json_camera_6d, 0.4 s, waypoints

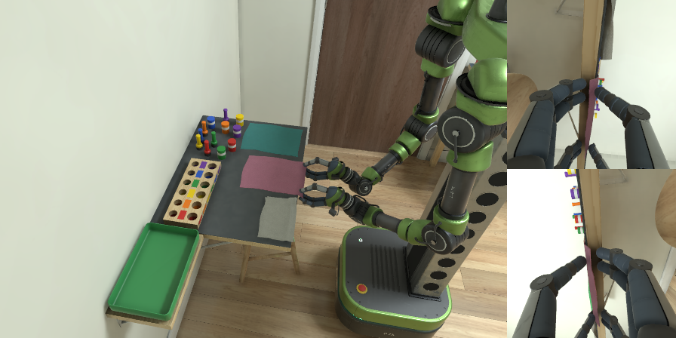R 218 -5 1531, -98 -10 17, 4 73 68, 14, tips 0 -16 146, 12 15 147, -12 15 147. L 191 93 1428, -98 -10 17, -4 -73 -68, 12, tips 0 13 146, 12 -16 146, -12 -16 146. Base. Camera 1045, 0 -72 -69
{"right": {"position": [0.218, -0.005, 1.531], "rotation": [0.192, -0.678, 0.710, 0.044, 0.728, 0.684], "gripper": 0.014, "thumb": [0.000, -0.016, 0.146], "index": [0.012, 0.015, 0.147], "middle": [-0.012, 0.015, 0.147]}, "left": {"position": [0.191, 0.093, 1.428], "rotation": [-0.190, 0.678, -0.710, -0.044, -0.728, -0.684], "gripper": 0.012, "thumb": [0.000, 0.013, 0.146], "index": [0.012, -0.016, 0.146], "middle": [-0.012, -0.016, 0.146]}, "base": [0.000, 0.000, 0.000]}

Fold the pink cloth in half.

{"right": {"position": [0.216, -0.008, 1.529], "rotation": [0.193, -0.678, 0.709, 0.106, 0.733, 0.672], "gripper": 0.000, "thumb": [0.000, -0.008, 0.146], "index": [0.012, 0.007, 0.147], "middle": [-0.012, 0.008, 0.147]}, "left": {"position": [0.191, 0.090, 1.425], "rotation": [-0.190, 0.676, -0.713, -0.103, -0.735, -0.670], "gripper": 0.000, "thumb": [0.000, 0.004, 0.146], "index": [0.012, -0.008, 0.147], "middle": [-0.012, -0.008, 0.146]}, "base": [0.000, 0.000, 0.000]}
